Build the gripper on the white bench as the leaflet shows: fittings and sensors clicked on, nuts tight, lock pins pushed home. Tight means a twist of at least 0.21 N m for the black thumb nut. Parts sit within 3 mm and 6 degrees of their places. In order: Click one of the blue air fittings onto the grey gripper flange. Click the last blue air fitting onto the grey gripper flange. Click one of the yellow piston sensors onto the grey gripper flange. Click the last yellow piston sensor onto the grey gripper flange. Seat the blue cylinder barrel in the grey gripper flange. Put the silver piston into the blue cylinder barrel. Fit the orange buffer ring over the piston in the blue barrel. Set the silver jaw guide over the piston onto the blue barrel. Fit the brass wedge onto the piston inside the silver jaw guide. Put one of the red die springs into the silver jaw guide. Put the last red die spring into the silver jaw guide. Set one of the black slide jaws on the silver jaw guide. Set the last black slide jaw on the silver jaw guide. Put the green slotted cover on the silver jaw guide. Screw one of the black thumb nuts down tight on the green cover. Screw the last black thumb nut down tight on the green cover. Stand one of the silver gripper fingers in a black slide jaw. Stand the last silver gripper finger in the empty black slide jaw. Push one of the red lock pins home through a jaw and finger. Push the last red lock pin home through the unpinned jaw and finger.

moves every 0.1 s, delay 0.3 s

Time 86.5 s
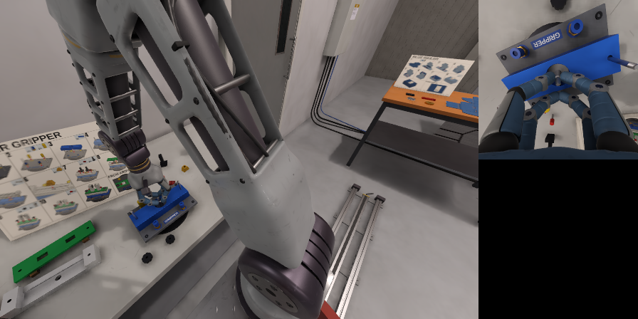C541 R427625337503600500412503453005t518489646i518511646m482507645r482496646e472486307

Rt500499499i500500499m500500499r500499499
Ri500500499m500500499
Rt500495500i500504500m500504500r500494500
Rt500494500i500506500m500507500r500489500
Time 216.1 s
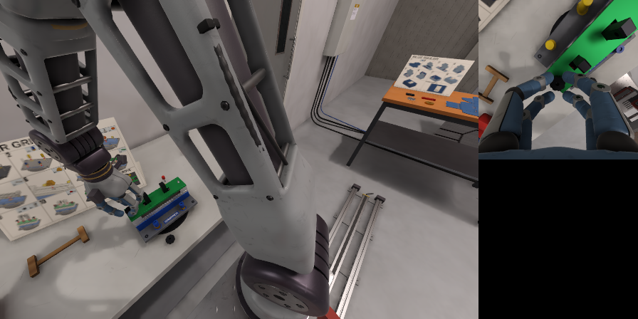C541 R415611318498600503599501515012t518486647i518514647m482515647r482486646e478480293

R501500500501438499500
R500501500501438499500
R500500500502438498500
R500500500502437498500
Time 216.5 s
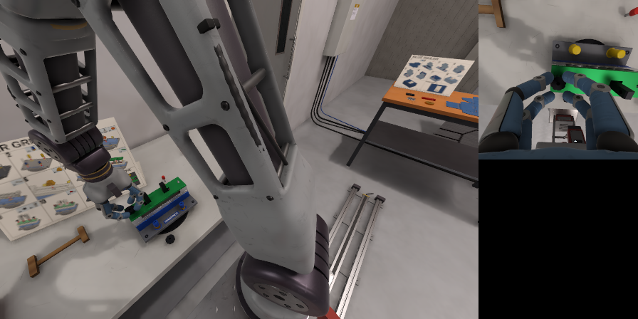C541 R415611318499600503550498587012t518486647i518514647m482515647r482486646e478480293

R500500500501437498500
R500500500501438498500
R500500500501438498500
R500500500501438498500
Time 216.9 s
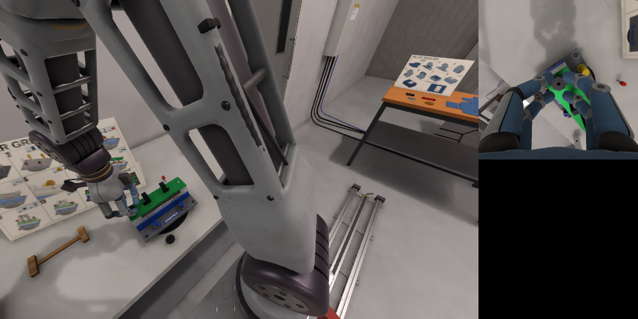C541 R415611318498600503463496593012t518486647i518514647m482514647r482486646e478480292

R500500500501438498500
R500500500502438498500
R500500500502438498500
R500500500501438498500
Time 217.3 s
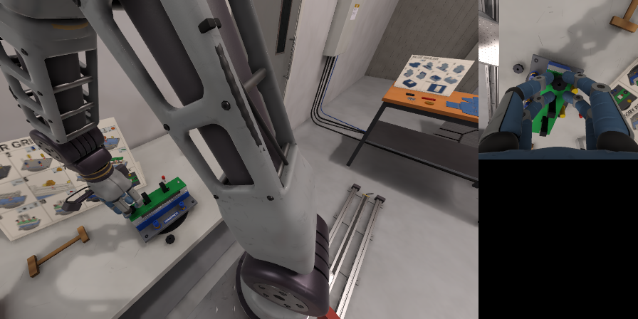C541 R415611318498600503404497529012t518486647i518514647m482514647r482486646e478480293

R500500500501437498500
R500500500501437498500
R500500500502438498500
R500500500502438498500
